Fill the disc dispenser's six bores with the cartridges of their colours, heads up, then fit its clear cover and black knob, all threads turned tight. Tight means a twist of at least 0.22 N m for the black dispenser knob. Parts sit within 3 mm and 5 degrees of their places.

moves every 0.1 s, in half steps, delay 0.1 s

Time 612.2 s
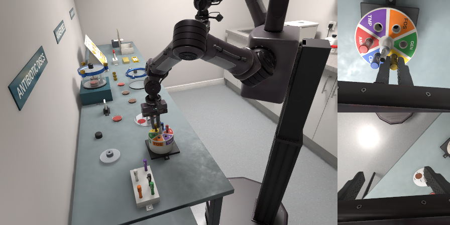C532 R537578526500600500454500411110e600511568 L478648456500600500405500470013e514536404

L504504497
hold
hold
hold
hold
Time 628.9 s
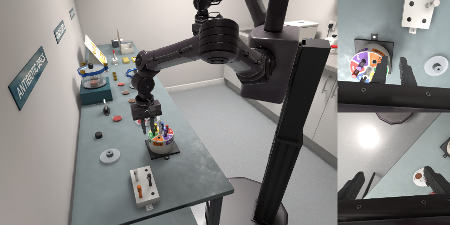C532 R537578526500600500454500411110e600511569 L474632426500600501405500470021e532533383

L490514395e519508481
L493520394e514506487
L492526396e507508490
L493534399
L493540408497500501500
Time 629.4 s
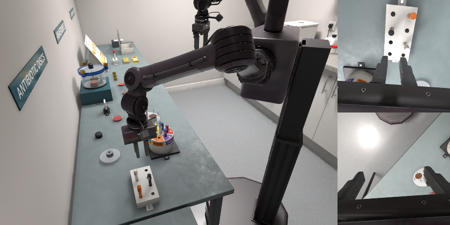C532 R537578526500600500454500411110e600511569 L470636393500600501405501470021e538536376

L494544422
L498550449
L501552473
L501548489
L504540497
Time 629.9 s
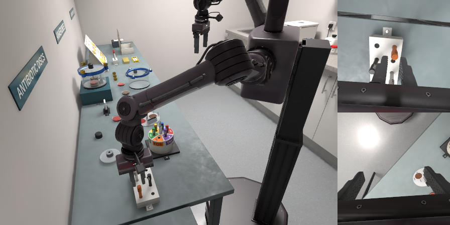C532 R537578526500600500454500411110e600511569 L468650375500600500405500470021e535544374

L504522500
hold
hold
hold
L504498502
L504498502500500500479
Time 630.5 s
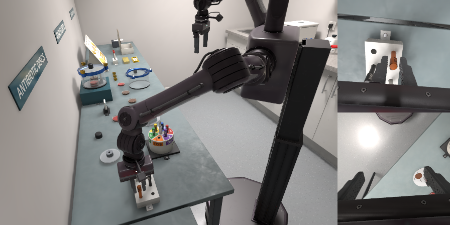C532 R537578526500600500454500411110e600511569 L468656374500600500405500470021e534547373

hold
hold
hold
hold
hold
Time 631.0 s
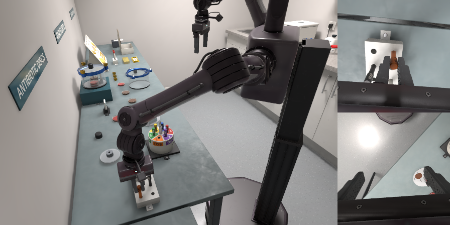C532 R537578526500600500454500411110e600511569 L468656374500600500405500470013e534548373

L504492500
L504468502
L504442502
L504430505
L507426513
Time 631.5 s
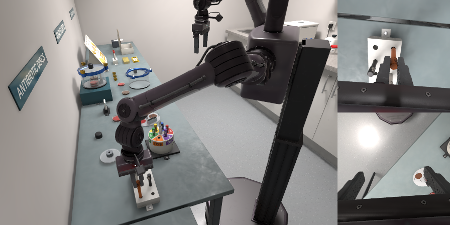C532 R537578526500600500454500411110e600511569 L468648375500600500405500470012e535544374

L511432531
L515442549e511466513
L518454568e510472512
L522462586e504482509
L524474599e498490508
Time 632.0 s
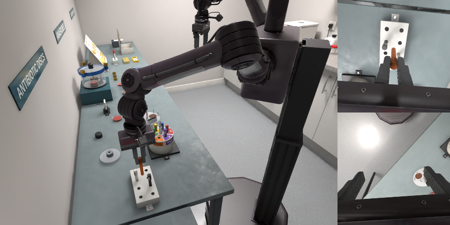C532 R537578526500600500454500411110e600511569 L471632388500600500405500470012e540534376

L524482604
L525490606
L525498606
L525504606
L526506605
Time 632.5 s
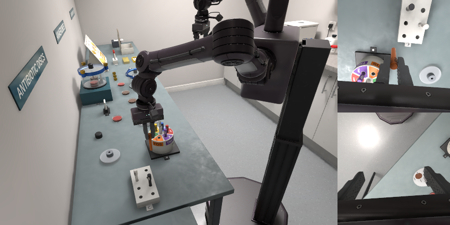C532 R537578526500600500454500411110e600511568 L477629417500600499405500470012e537533379

L523506596
L522508586
L519508571
L515506553
L508502527
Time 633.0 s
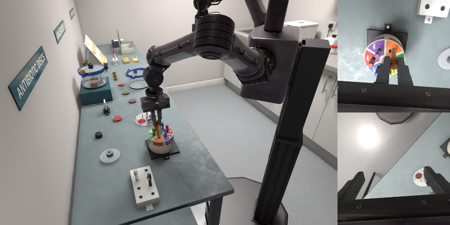C532 R537578526500600500454500411110e600511568 L482632440500600499405500470012e528531388

L504500509
hold
hold
hold
hold
